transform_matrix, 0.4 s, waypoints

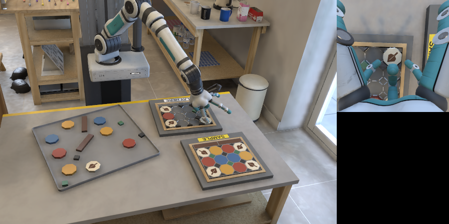R 573 404 64, 1 41 -91, 58 -74 -33, 104, tips 0 -119 127, 111 -36 130, 24 33 147, 12 -17 93, -39 -13 147. Base. Camera 1738 -170 969, -78 25 -58, 27 96 6
matrix: 0.814 0.580 0.010 0.573 0.525 -0.744 0.414 0.404 0.247 -0.332 -0.910 0.064; gripper: 0.104; thumb: 0.000 -0.119 0.127; index: 0.111 -0.036 0.130; middle: 0.024 0.033 0.147; ring: 0.012 -0.017 0.093; little: -0.039 -0.013 0.147
base: 0.000 0.000 0.000

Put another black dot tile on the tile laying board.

matrix: 0.643 0.758 -0.106 0.586 0.727 -0.562 0.394 0.253 0.239 -0.330 -0.913 0.066; thumb: 0.000 -0.118 0.127; index: 0.112 -0.036 0.129; middle: 0.024 0.033 0.146; little: -0.039 -0.012 0.147
